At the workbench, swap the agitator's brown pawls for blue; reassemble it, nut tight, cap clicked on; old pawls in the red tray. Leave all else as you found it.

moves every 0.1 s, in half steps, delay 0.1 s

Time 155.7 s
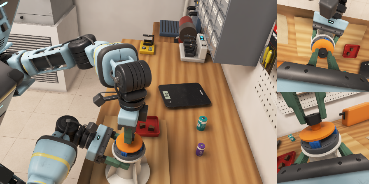C537 R503657372594526480479501402079e435642308 L500636373499600501516499599029e460602435

L500500498500530500500
hold
hold
L500500500500520500500
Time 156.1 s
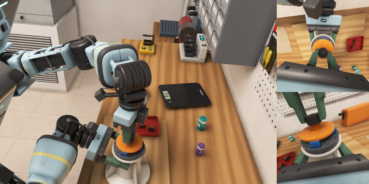C537 R503657372594526479478501403079e435642308 L500636373499600501541500591029e460603435

L500500500500532500500
L498500500500524500500
hold
L500500500500508500500
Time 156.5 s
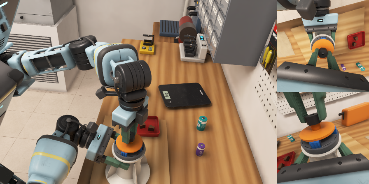C537 R503657372594526478477501403079e435642308 L500636373500600501551500586029e460603435

hold
hold
L500500500500506500515
hold
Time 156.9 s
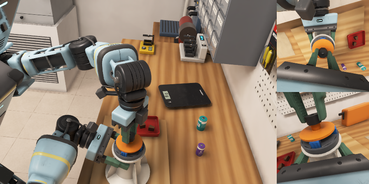C537 R503657372594526478477501403079e435642308 L500636373500600501552500585029e460603435

L500500500
hold
L500496500500500500500
L500476502500496500500
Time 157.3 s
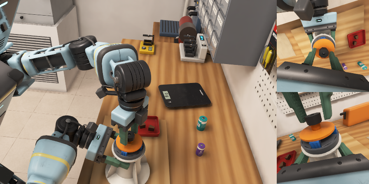C537 R503657372595526481480501402079e435642307 L500636373500600501554500584044e460603435

L499454506502488498503
L495446529505460493500
L489448555506432487500e482448550
L487466575505418483500e481448576
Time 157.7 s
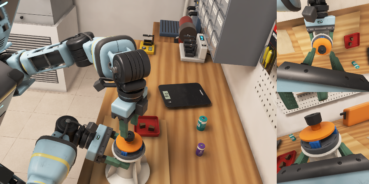C537 R503657372595526481480501402079e435642307 L499628376502600502541497591047e459599436

L486484582503416481505e484466584
L487500579501414480500e486480582
L487506575498414478500e483484576
L486508573496414478500
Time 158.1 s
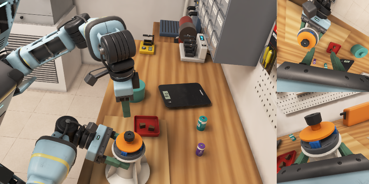C537 R503657372595526481480501402079e435642307 L496623393513599509479494598052e455590453

L490510571496416476504
L492512568493416473500
L491514566489416471500
L491514565487418470500e473494557
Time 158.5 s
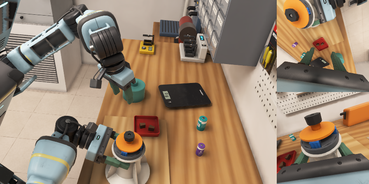C537 R503657372595526481480501402079e435642307 L494626408523596517425507565056e451588468

L493514564486420468504e473494553
L493516562484420466500e474500551
L493518562480420467500e481514552
L493518564478422465500e483522552
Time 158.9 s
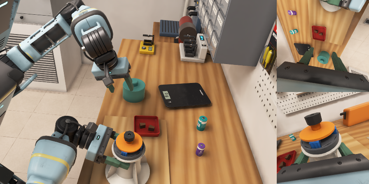C537 R503657372595526481480501402079e435642307 L492629423534591524406533509060e445588480

L495518564477424463500e487532551
L494520562475424462500e489540551
L494522562473426460500
L497522563470428458500
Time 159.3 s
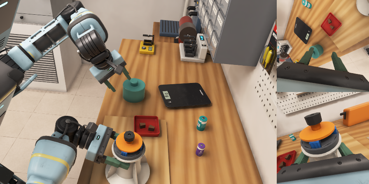C537 R503657372595526481480501402079e435642307 L490633437543585530430552451060e442595492

L497524565470430456500
L499526567468430455500
L502528569464432454500
L504532570462436454500
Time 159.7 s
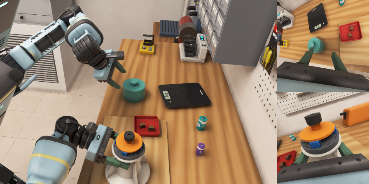C537 R503657372595526481480501402079e435642307 L490639451552577537485550415060e436603503

L506536572462438454500
L516542570462440454500
L523546565464446456500
L527540548476464468500
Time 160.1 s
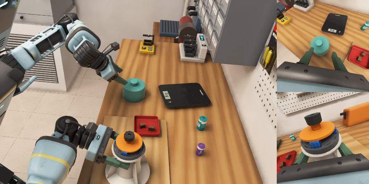C537 R503657372595526481481501402079e435642307 L492647467559569542541519411060e428615514

L526530530487482484500
L517516513495494495500
L505506505
hold
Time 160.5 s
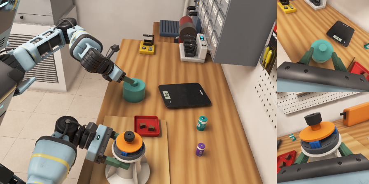C537 R503657372595526481480501402079e435642307 L497653475562565544558500419060e425621517

hold
L514514508500500500500
L525526516
L527530518
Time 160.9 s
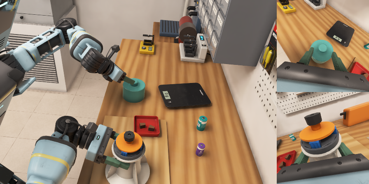C537 R503657372595526481480501402079e435642307 L498655475562565544558500419060e424621517

L525526516
L520522513
L514516510
L507508507
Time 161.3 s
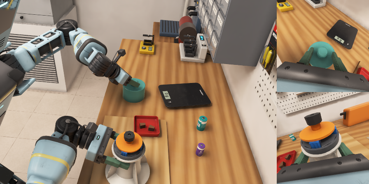C537 R503657372595526481480501402079e435642307 L503660479562565544558500419060e425623517

hold
hold
L500500498500500500460
L500500500500500500460
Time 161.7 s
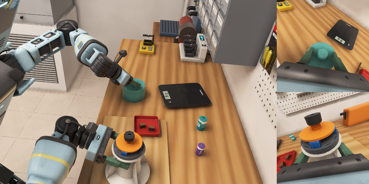C537 R503657372595526481480501402079e435642307 L504661480562565544558500419060e425624517

L500500500500500500460
L500500500500500500464
hold
hold
L502476498
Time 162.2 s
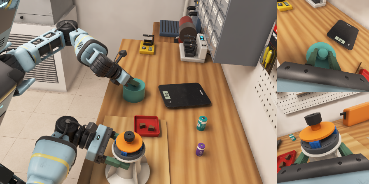C537 R503657372595526481480501402079e435642307 L504661480562565544558500419035e425624517

L501450496500504502500
L497426480499516504500
L492414463497528509500
L488416441498536511500
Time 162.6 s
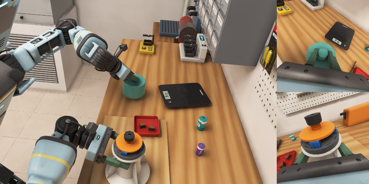C537 R503657372595526481480501402079e435642307 L504652478563566541554501416035e424622517

L485426423498542511500
L481436412498546511500
L477444404498548511500e522482484
L476452399497550507500e525482479
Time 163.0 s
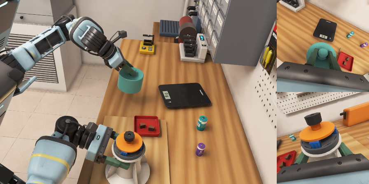C537 R503657372595526481480501402079e435642307 L500635462567572519525503403035e426616516

L474458397495552505500e521480480
L474458395494554503500e517474481
L473460393496554499500
L473464393495552497500
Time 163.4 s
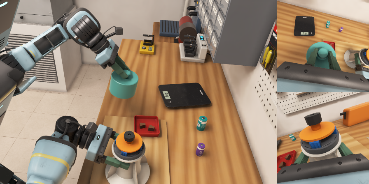C537 R503657372595526481480501402079e435642307 L495625440566575491486500401035e431611511

L471466393495552495500
L471466393495550493500
L471468393494546491500e528478465
L472470397494540489500e528478463
